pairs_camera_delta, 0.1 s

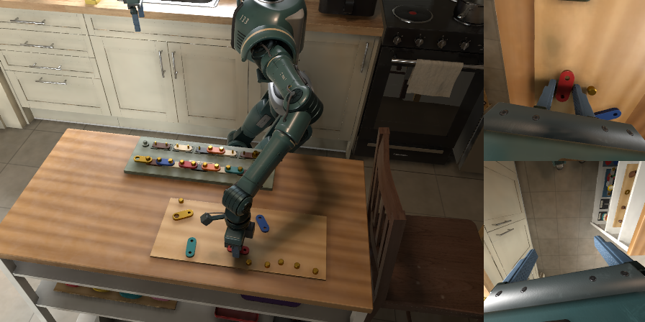R -406 -556 1658, 0 71 71, 5 70 -71, 110. L -11 248 1198, 0 71 70, 23 -68 69, 34. Base. Camera 1043, 0 -71 -71

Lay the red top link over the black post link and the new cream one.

R: position x=+0 y=+0 z=+0 | L: position x=+0 y=+0 z=+0 grip=-34 | base forward=+0 left=+0 turn_left=+0.0
